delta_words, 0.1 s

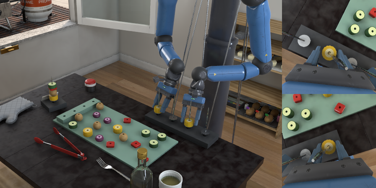R 112 929 1544, -36 88 -30, -65 0 76, 44. L 249 930 1429, -18 88 -43, -92 0 40, 55. Base. Camera 993, 1 48 88, 100 -2 0

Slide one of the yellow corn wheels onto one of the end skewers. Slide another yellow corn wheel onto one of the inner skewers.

R right 0 tipaway 0 open 11 L right 0 tipaway 0 B500500500
